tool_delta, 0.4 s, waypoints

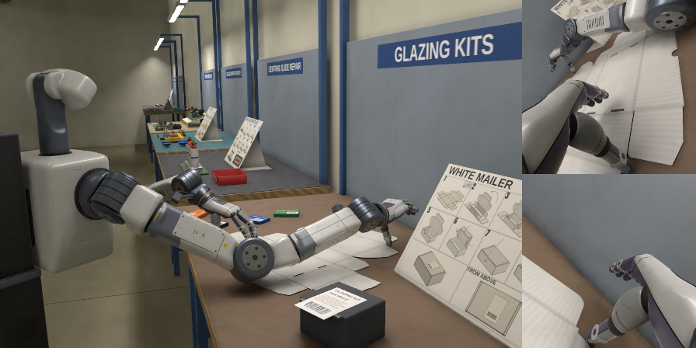R 382 429 1390, 44 77 46, 53 -64 56, 96, tips 15 -8 124, 21 106 124, 4 106 125, -13 107 122, -28 104 102. L -94 452 1371, 24 96 -10, -89 26 37, 96, tips 15 12 123, 21 -106 124, 4 -106 125, -12 -107 122, -28 -104 102. Base. Camera 480, -1 18 98, 100 3 0

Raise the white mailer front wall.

R499516504502500502500t501490497i500500500m500500500r500500500l500500500 L500499500t500500500 B500500500
